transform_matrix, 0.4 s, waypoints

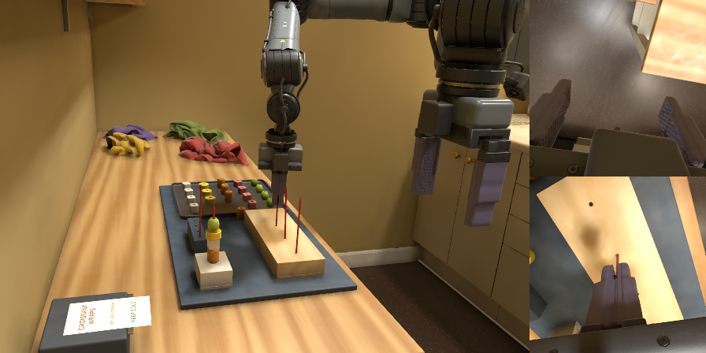R 438 -127 114, 0 1 -100, -97 26 0, 3. L 390 372 293, 0 0 -100, 0 -100 0, 94. Base. Camera 746 806 471, -27 -92 -30, -96 27 4
right matrix: -0.259 -0.966 0.002 0.438 -0.966 0.259 0.006 -0.127 -0.006 0.000 -1.000 0.114; gripper: 0.003
left matrix: 1.000 0.000 0.000 0.390 0.000 -1.000 0.000 0.372 0.000 0.000 -1.000 0.293; gripper: 0.094
base: 0.000 0.000 0.000

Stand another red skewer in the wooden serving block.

right matrix: -0.259 -0.966 0.000 0.438 -0.966 0.259 0.004 -0.126 -0.004 0.001 -1.000 0.115; gripper: 0.025
